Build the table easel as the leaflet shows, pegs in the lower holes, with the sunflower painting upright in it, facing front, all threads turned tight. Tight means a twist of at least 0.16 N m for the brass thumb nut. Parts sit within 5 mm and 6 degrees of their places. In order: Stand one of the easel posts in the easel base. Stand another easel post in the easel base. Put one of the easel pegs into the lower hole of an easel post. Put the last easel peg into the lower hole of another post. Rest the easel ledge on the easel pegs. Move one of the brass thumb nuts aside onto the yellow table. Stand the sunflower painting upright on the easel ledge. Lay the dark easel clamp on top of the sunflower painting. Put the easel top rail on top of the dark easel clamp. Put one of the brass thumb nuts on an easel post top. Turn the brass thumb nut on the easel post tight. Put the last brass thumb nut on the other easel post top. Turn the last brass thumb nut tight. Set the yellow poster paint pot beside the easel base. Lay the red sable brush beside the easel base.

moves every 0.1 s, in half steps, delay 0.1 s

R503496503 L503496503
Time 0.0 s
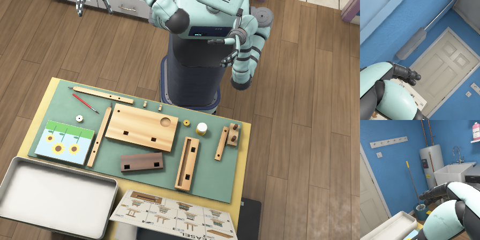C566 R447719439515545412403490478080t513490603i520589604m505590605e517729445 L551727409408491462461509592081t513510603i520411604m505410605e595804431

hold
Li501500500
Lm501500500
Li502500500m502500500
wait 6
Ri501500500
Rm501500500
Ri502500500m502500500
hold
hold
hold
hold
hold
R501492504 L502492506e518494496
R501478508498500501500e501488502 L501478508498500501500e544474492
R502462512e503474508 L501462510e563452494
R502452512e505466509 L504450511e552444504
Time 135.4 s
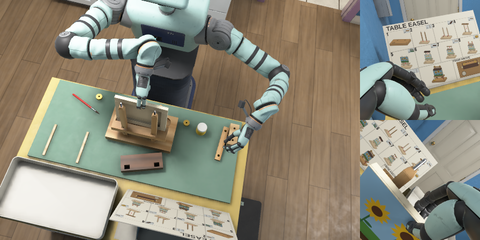C566 R488765378493598482484481403008t515531603i520552605m505552605e422741421 L569786348438578494507513599013t513474605i520448605m506448605e632788431

R499506506496496501500
R498512509495494503500
R496510511
R498504511
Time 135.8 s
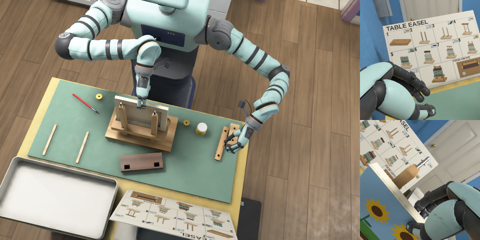C566 R488768379492597479486478403008t515531603i520552605m505552605e421743421 L569786348438578494507513599013t513474605i520448605m506448605e632788431

R499500504504500499500
R499498496510500498500
R495498487516500497500
R494498479520500496500
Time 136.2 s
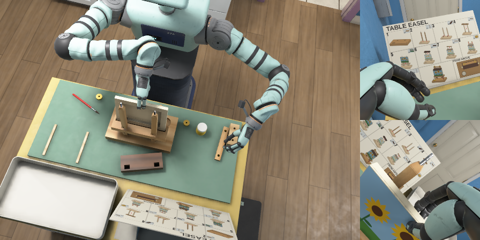C566 R488768378493599484486483402008t515531603i520552605m505552605e422743420 L569786348438578494507513599013t513474605i520448605m506448605e632788431

R493500477518500496500
R492502483511500496500
R494500493505500497500
Ri499492498m499492496
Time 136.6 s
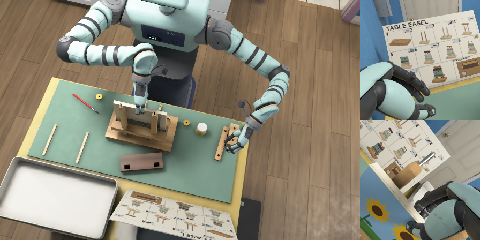C566 R487769374496600496486496401008t515531603i520552605m505552605e422746419 L569786348438578494507513599013t513474605i520448605m506448605e632788431

hold
R498496502498500500500
hold
hold
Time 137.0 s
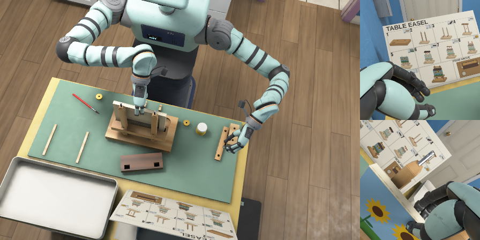C566 R487769374496600496486495401008t515531603i520552606m505551605e422746419 L569786348438578494507513599013t513474605i520448605m506448605e632788431

R498504500502500498500
R499510496
R500506498500498498500
R498502500t500511496i499494498m500494497
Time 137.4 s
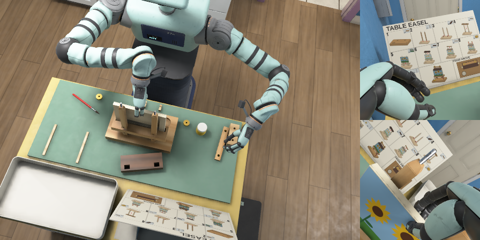C566 R487771373497600496486496401008t515531603i520552606m504551604e422748419 L569786348438578494507513599013t513474605i520448605m506448605e632788431

Rt500504499i500498499m500498499
Rt500499500i500501500m500501500
Rt500498500i500501500m500501500
Rt500498500i500502500m500502500
Rt500498500i500502500m500502500
